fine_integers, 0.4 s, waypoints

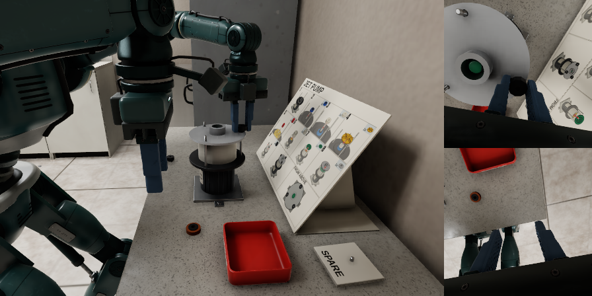R 392 -266 217, 0 1 -100, 1 -100 -1, 50. L 554 34 181, 1 0 -100, 97 23 1, 24. Base. Camera 462 -614 404, 6 92 -40, 100 -6 0
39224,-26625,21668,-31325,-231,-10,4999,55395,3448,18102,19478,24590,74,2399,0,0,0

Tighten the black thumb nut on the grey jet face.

39233,-26629,21666,-31324,-230,-11,4999,55395,3451,18051,25080,18825,56,41,11,0,0
